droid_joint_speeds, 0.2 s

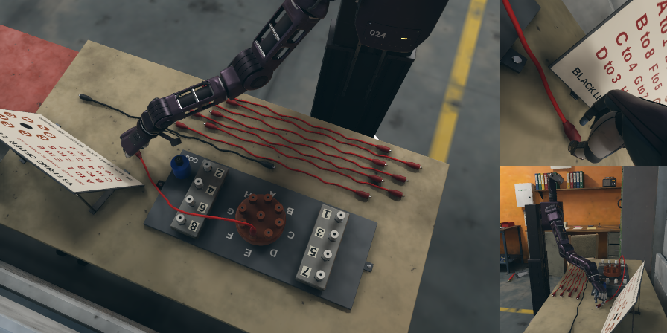R joints 17 25 49 56 -6 -46 -17, 366 -618 28, -21 -25 -94, 77 -63 0, 16, tips 12 20 104, 13 59 105, 5 37 62, -9 34 55, -18 32 50. Torso joints 791. Base. Camera 854 -160 1178, -40 -10 -91, -22 98 -1

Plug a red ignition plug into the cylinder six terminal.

[0.03, 0.02, -0.01, -0.21, -0.03, 0.18, 0.03, 0.81, 0.000, 0.000, 0.000, 0.000, 0.000, 0.000, 0.000, 0.000, 0.000, 0.000, 0.000, 0.000, 0.000, 0.000, 0.000, 0.000, 0.000, 0.000, 0.00]
